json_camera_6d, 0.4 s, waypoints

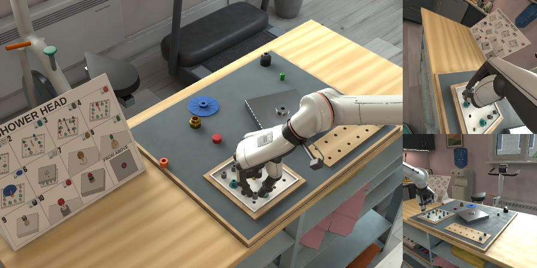R 134 143 1414, 1 72 70, -100 -3 5, 1, tips 21 50 177, 23 80 179, 9 64 90, -15 60 80, -31 60 72. Base. Camera 2008, 0 -72 -69
{"arm": {"position": [0.134, 0.143, 1.414], "rotation": [-0.059, 0.696, -0.716, -0.998, -0.033, 0.049], "gripper": 0.001, "thumb": [0.021, 0.050, 0.177], "index": [0.023, 0.080, 0.179], "middle": [0.009, 0.064, 0.090], "ring": [-0.015, 0.060, 0.080], "little": [-0.031, 0.060, 0.072]}, "base": [0.000, 0.000, 0.000]}

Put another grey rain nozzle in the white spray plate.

{"arm": {"position": [0.132, 0.152, 1.427], "rotation": [-0.059, 0.696, -0.716, -0.998, -0.033, 0.049], "gripper": 0.000, "thumb": [0.022, 0.062, 0.173], "index": [0.025, 0.068, 0.175], "middle": [0.009, 0.064, 0.090], "ring": [-0.015, 0.061, 0.080], "little": [-0.031, 0.060, 0.072]}, "base": [0.000, 0.000, 0.000]}
